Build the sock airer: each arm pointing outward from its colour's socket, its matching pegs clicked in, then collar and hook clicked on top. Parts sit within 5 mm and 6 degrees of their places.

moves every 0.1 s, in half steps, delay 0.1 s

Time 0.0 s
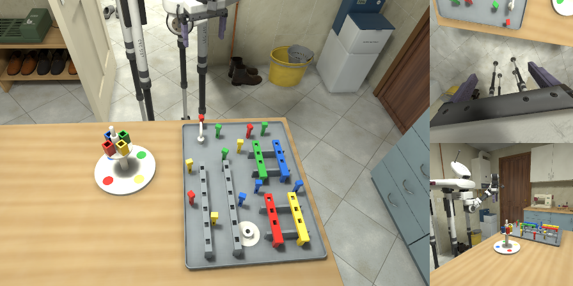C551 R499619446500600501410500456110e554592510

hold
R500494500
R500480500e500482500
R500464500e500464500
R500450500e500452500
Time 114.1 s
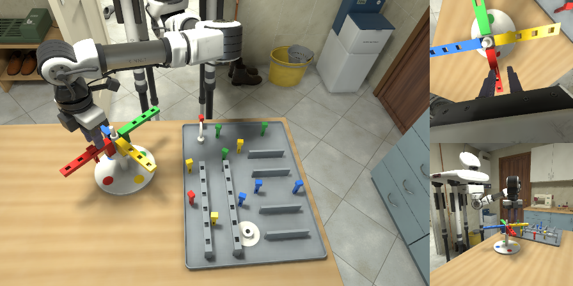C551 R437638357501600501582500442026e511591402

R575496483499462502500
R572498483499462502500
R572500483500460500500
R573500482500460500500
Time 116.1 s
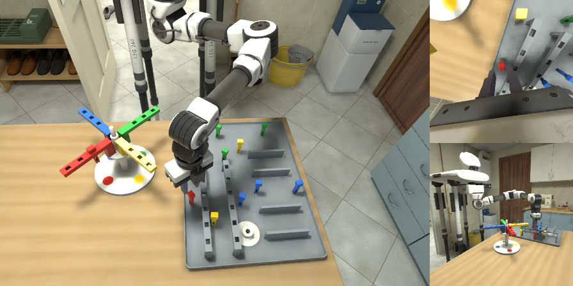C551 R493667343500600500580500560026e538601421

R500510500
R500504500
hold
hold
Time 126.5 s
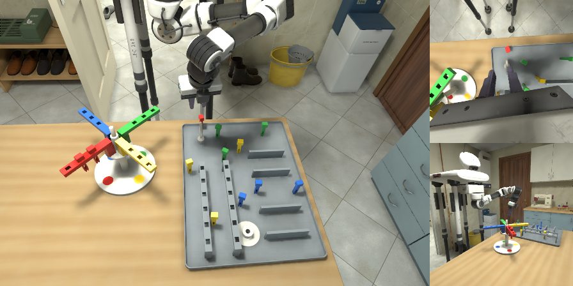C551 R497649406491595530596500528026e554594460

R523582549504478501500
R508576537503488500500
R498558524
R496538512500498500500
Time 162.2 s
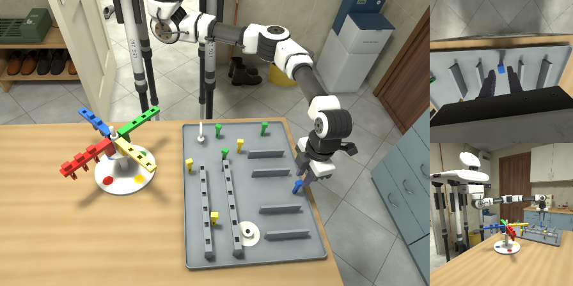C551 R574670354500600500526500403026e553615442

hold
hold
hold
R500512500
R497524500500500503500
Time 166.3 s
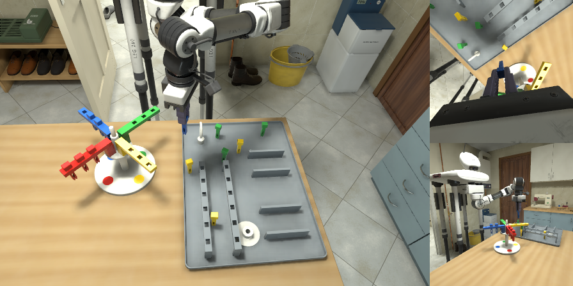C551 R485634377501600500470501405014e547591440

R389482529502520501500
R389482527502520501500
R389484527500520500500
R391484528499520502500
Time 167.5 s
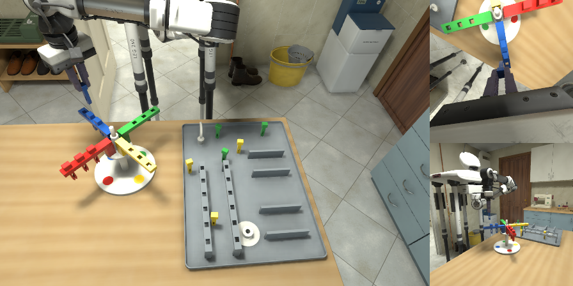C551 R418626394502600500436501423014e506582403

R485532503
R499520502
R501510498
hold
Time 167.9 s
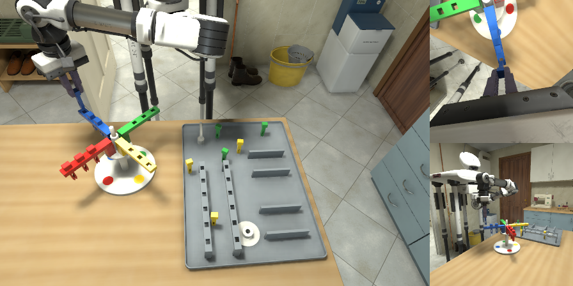C551 R413632395501600500435501424014e502587399

R500500500
hold
hold
hold
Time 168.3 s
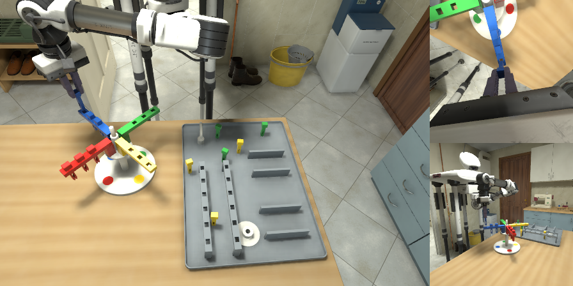C551 R413633395501600500435501424014e502587399

R500506500500500497500
R499512502
R499518502
R500522500
R500516500
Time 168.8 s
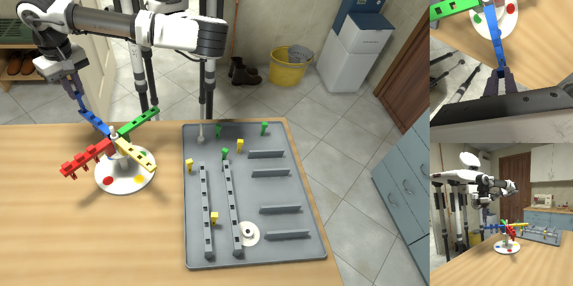C551 R413635395502600500435501424014e501587399

hold
hold
hold
R500518500
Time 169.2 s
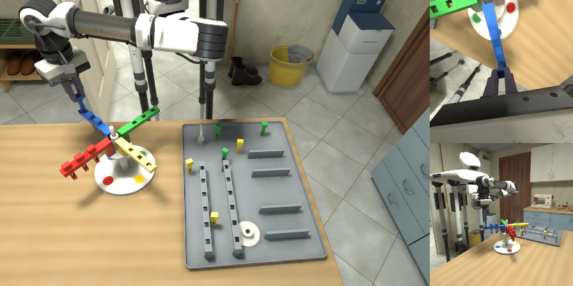C551 R413637395502600500435501424014e501588398

R501540498
R501552498
R501552498
R500550500
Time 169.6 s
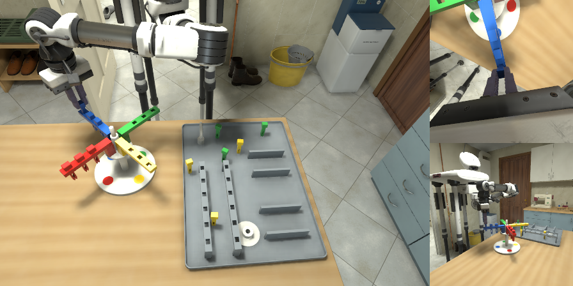C551 R413643395502600500435501424014e502591397

R500542500
R500526500
hold
hold
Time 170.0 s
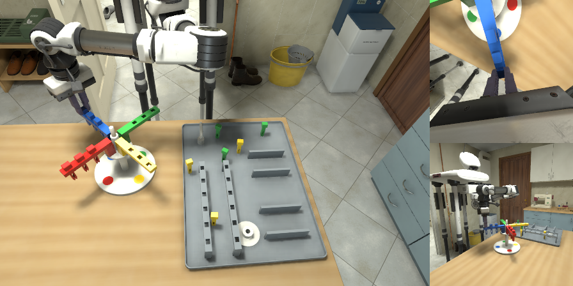C551 R413649395502600499435501424014e502593396

R500508500
R500502500503500500512
R500502500
hold
hold
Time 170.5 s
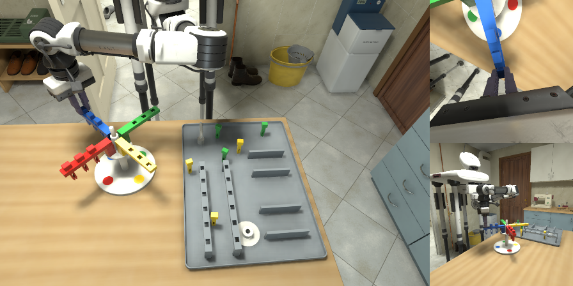C551 R413649395503600500436502424015e502593397

hold
hold
R500486500
R503472500
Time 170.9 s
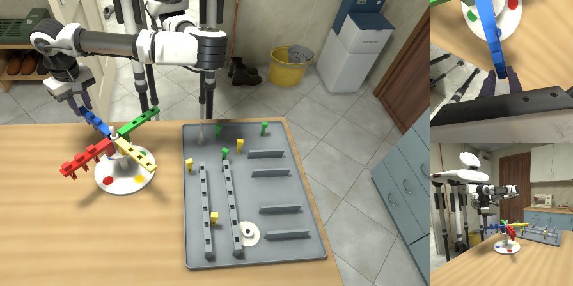C551 R413649395503600500436502424026e502593396

R511454499
R524442499500498500500
R557448497500494500500
R588466496500492500500
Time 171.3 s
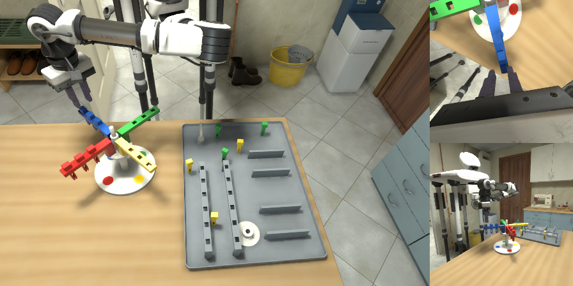C551 R416639395502600500436502423026e504590399

R607488494500488500500
R613502493500484500500
R613512496500480500500
R612516497500480500500
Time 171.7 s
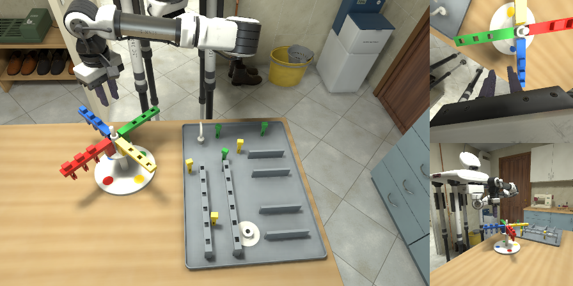C551 R438637394502600500444501417026e522591409

R612516497500480500500
R612516500500480500500
R613516503500480500500e570498607
R613516506500482500500e561492613
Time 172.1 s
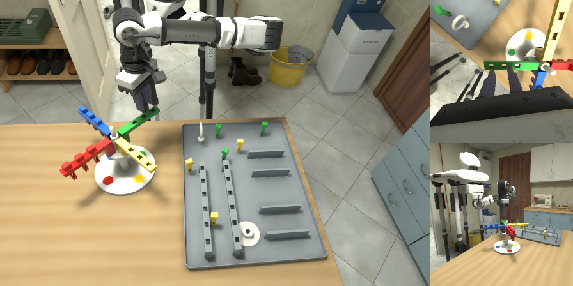C551 R461640394501600500456501410026e541598426

R613516509501482498500
R612516510500480500500
R611516512500480500500e534500611
R611516515498480499500e524490614
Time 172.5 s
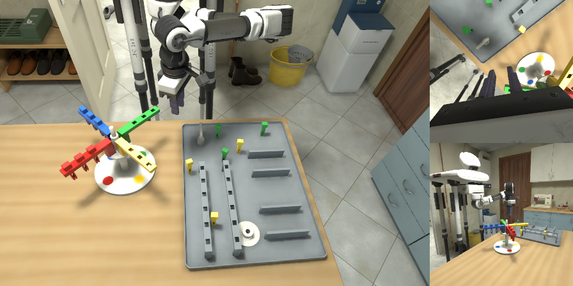C551 R485644395500600500469500405026e553600448

R610514519500480497500
R609516521500480500500
R611516522500480500500
R611516525500480500500
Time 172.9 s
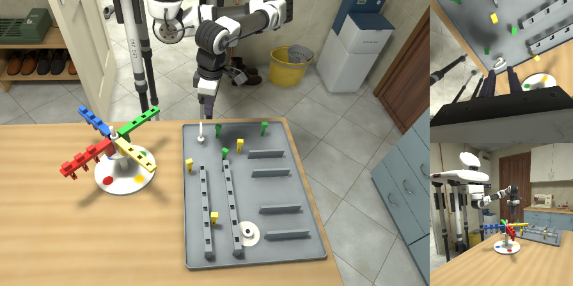C551 R507647399500600500483500401026e558602470

R608516528501482498500e497500587
R607516529501482498500e490482587
R606518531500480500500e487490577
R606524531500480500500
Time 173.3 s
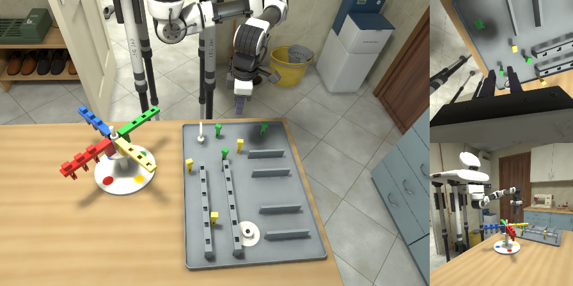C551 R530650405500600501496501400026e557603488

R602536530498484499500
R594548529498486499500
R572562525500490500500
R549566516501494498500
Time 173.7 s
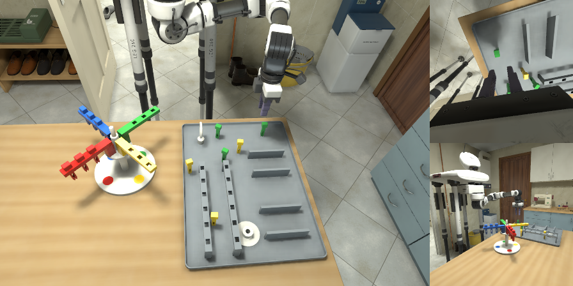C551 R550659411499600500508500400026e556608500

R523556506
R507538501
R500520500
R500510500
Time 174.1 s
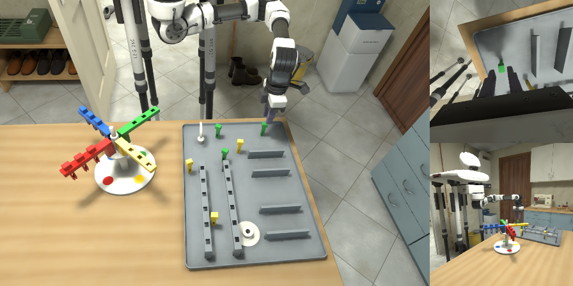C551 R555669412500600500510500400026e556614503

hold
hold
hold
R498504499500504500500
R497510500500506500500
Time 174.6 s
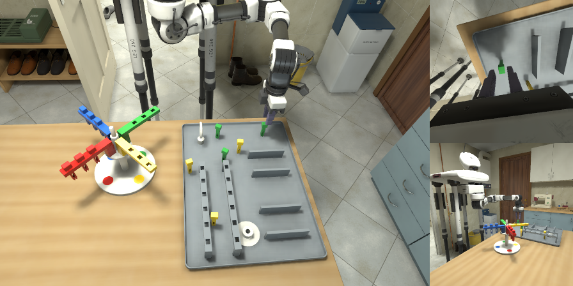C551 R555670412500600500510500400026e556614503

R494518501499510502500
R494524501499512502500
R496526499500510500500
R498524499
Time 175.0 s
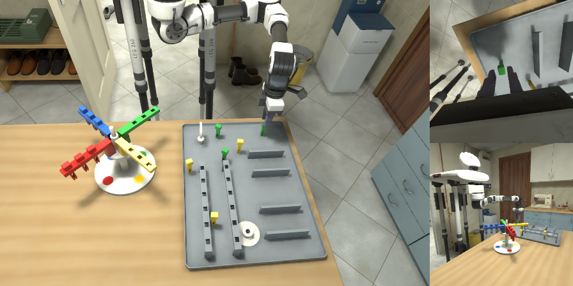C551 R554673413499600500503500400026e556616503

R500514500
hold
R500500500
R500500500500500500474
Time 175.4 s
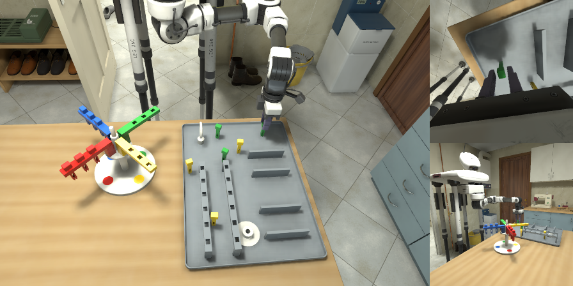C551 R554676413500600500501500400026e556618503

hold
R500500500
hold
hold
hold
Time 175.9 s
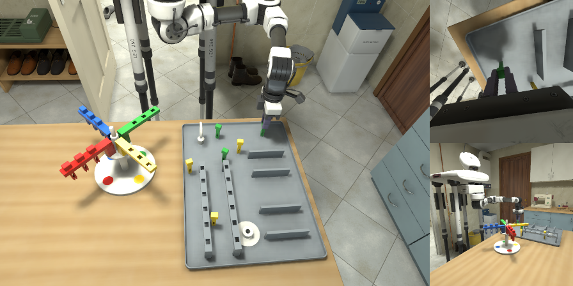C551 R554676412500600500501500400014e556618503

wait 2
R500488500
R500474500
R493450499500498500500
R481430495500494500500
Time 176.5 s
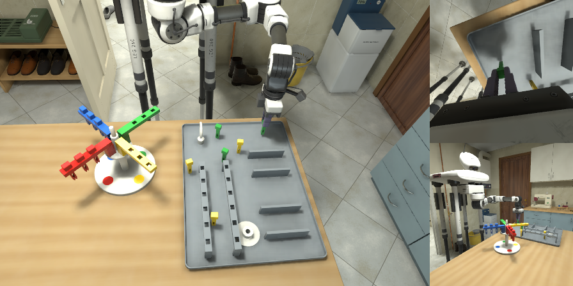C551 R554673412500600500501500400014e556617503

R458418489500488500500
R437420483500484500500
R419430479500478503500
R409442476500474503500
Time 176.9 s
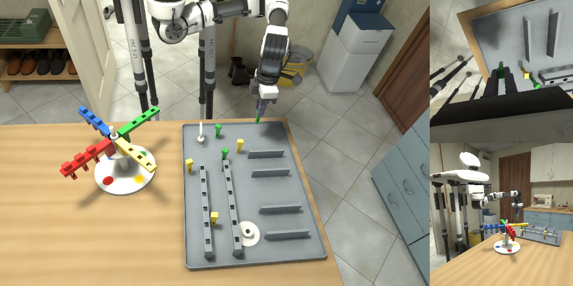C551 R544656410500600500511500401014e556608500

R400452474499474502500
R396460473499474502500
R396466473499474502500
R396468473500474503500
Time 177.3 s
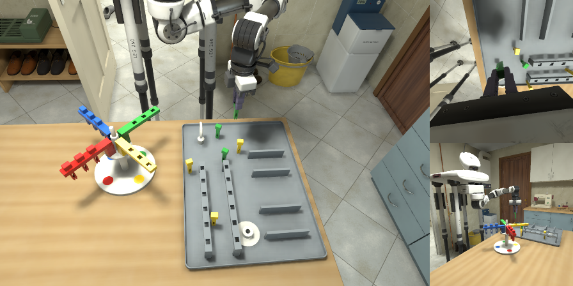C551 R523647405500600499529500404014e556598491

R394470472500474503500
R394470472499474502500
R394468472499472502500e489476412
R396468473499472502500e493502397
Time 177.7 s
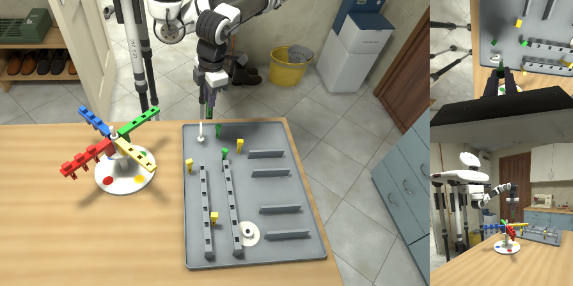C551 R502640399500600499547499412014e553587476

R396470473500474503500e485500393
R396470473500474503500e474490395
R394468472499474502500e463482396
R394468472499474502500e456486395
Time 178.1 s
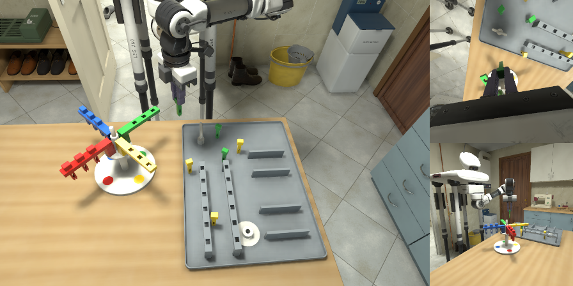C551 R480634393499600499563500422014e550586455

R396472473500474500500e450492393
R399476473500478500500e445506392
R412488476499486502500e447504412
R428502481499492502500
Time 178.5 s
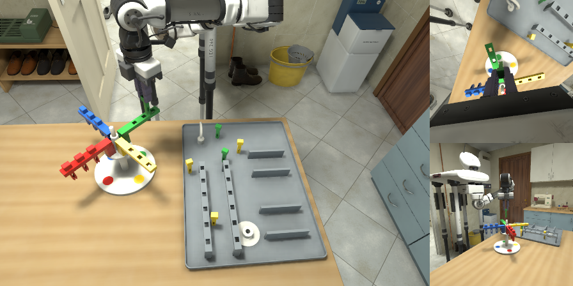C551 R459628388500600499575499433014e539584433

R458516489
R483522496
R498518499
R501510498
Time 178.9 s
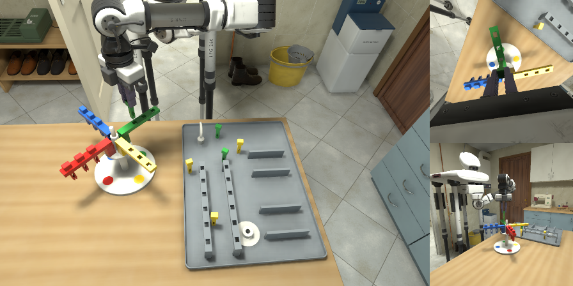C551 R451631386500600499576499435014e533584424

hold
R500502500
hold
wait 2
R500504500502500501500
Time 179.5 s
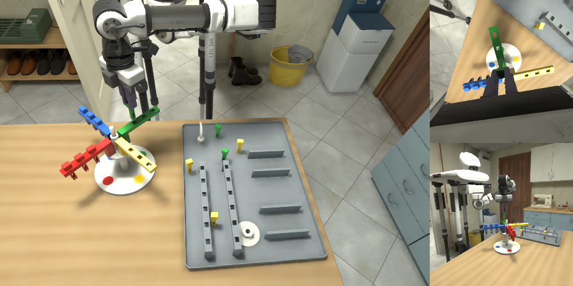C551 R451632386500600499576499435014e533584424

R500508500503500500500
R500510500503498500500
R500510500503498500500
R500514500
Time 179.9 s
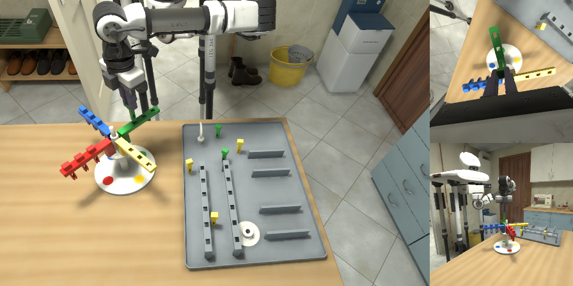C551 R451634386499600500577501436014e533585423

R500518500
R500514500
hold
hold
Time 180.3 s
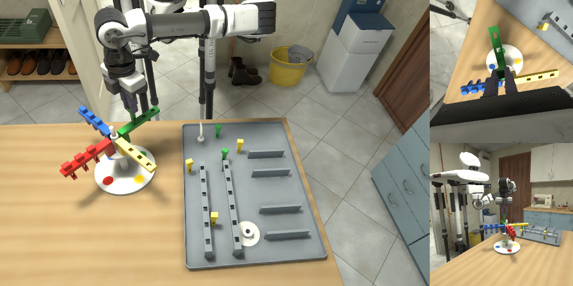C551 R451637386499600501577501436014e534586423

hold
R500520500
R500540500
R498552499
R500554500
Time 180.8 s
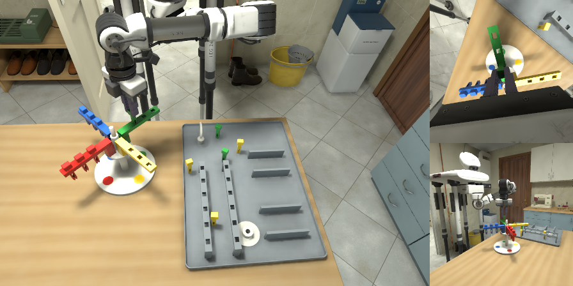C551 R451640386500600501577501436014e534588422

R500550500
R500542500
R500526500
hold
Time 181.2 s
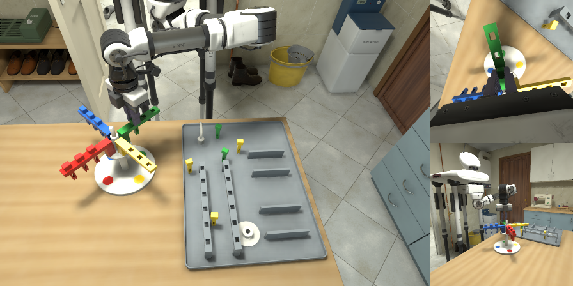C551 R451648386499600500577501436014e535591421

hold
R500512500
R500504500504500498512
R500502500
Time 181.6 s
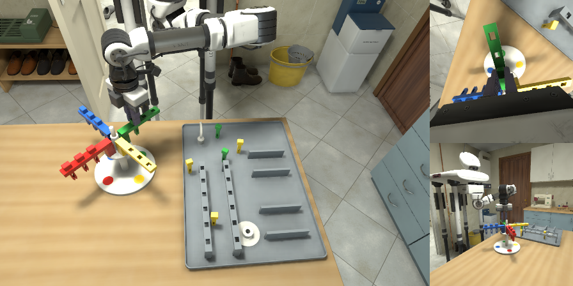C551 R451648386499600500577501436014e535591422

R500502500
hold
hold
hold
R500488500
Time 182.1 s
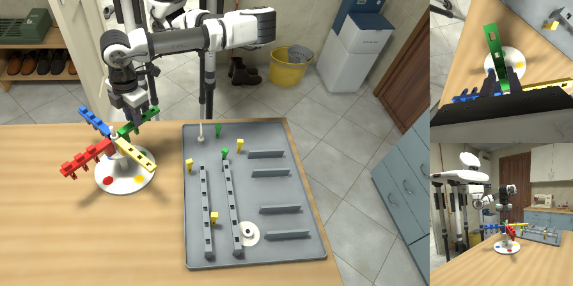C551 R451648386500600501577501436026e534591421

R503476500
R513462500500504500500
R527458504500508500500
R551468510500518500500
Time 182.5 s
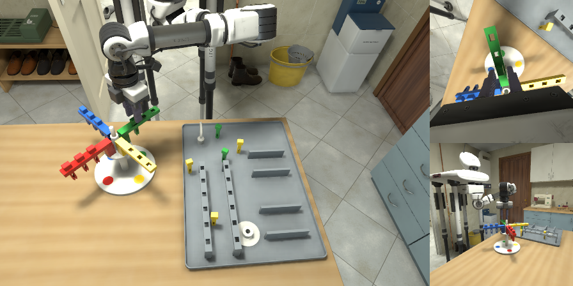C551 R453643386500600501576501435026e535589422

R570484512498528499500
R576500514498534499500
R573506515500536500500
R570510515500538500500
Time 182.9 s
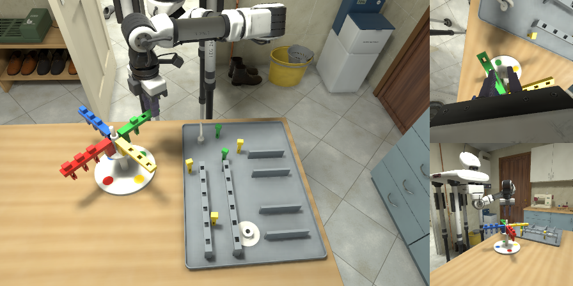C551 R467640388500600500561501421026e543592432

R567510515500540500500e533526555
R566512520500540497500e530506565
R565512521500538497500e528504568
R564512523501538498500e525502571
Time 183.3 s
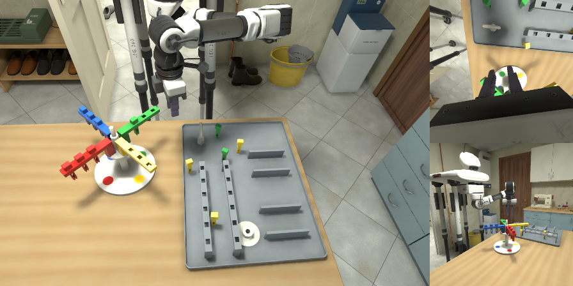C551 R480642392500600500536500407026e551598444

R562512524500538500500e521504573
R563514527500538500500
R562516529500538500500e518518571
R559522529501540498500e514506575
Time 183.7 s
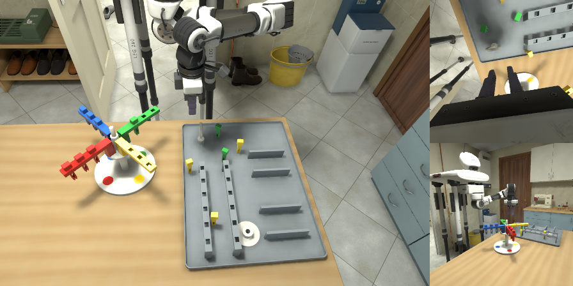C551 R493645397499600500510500401026e556600459

R557526531500540497500
R555530531500538497500
R552536528500538500500
R546546526500538500500
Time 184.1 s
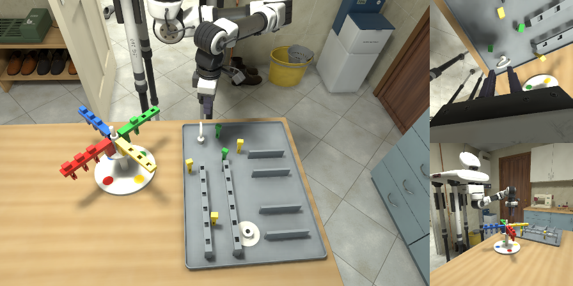C551 R505650403500600500482500402026e558605473

R541554522500538500500e502530555
R532564518501532498500e498506547
R523568513501524498500e500514536
R511556506500514500500e501520518
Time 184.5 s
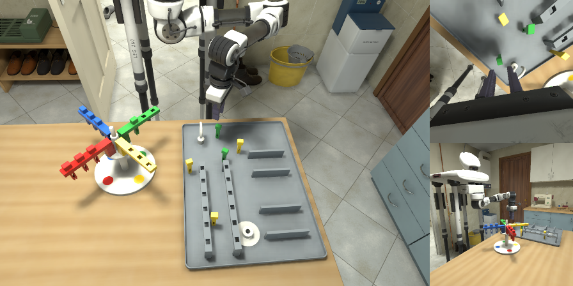C551 R513662408500600500459500409026e559612484

R504538501e501522506
R500520500e500508500
R500510500e500504500
R500504500e500502500
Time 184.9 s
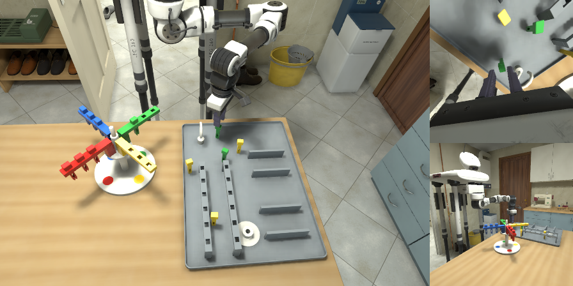C551 R514670408499600500455500411026e559616486

hold
hold
hold
R498512499498496499500
R500524497500494497500
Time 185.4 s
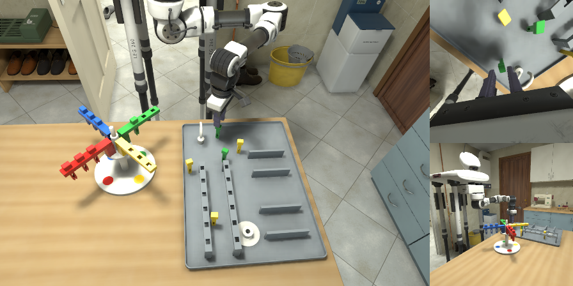C551 R514670408500600500455500411026e559616486

R500530497
R500528497
R500518500
hold
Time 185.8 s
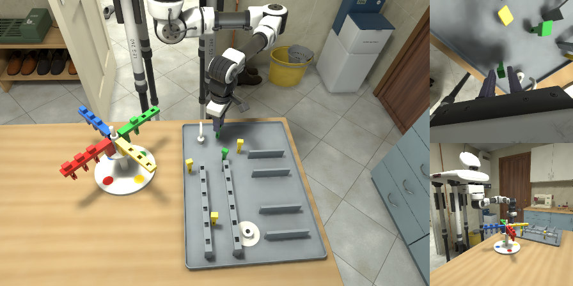C551 R513676408501600500457500409026e559618486

hold
R500500500500500500474
hold
hold
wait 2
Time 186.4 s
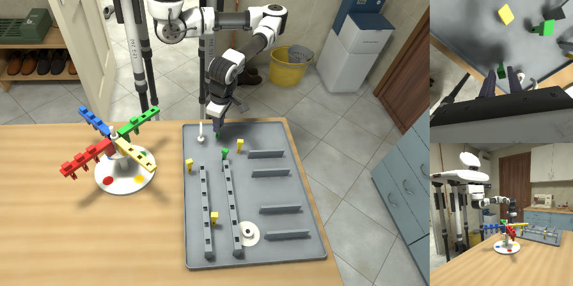C551 R513676408501600500457500409022e559618486

hold
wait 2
R500488500
R498470499
R498444499499492502500
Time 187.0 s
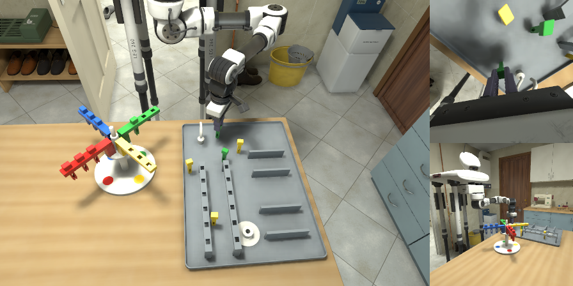C551 R513675408501600500457500410014e559618486

R494422498499484502500
R491414495500472500500
R483416492502464501500
R479422488502460501500
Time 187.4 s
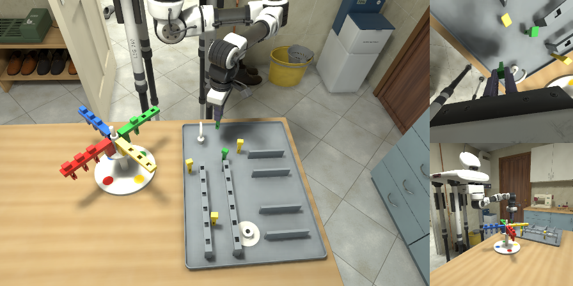C551 R512661407500600499468500405014e559610485

R471426485500460500500
R464432481500460500500
R458436476499460502500
R450444473499460502500
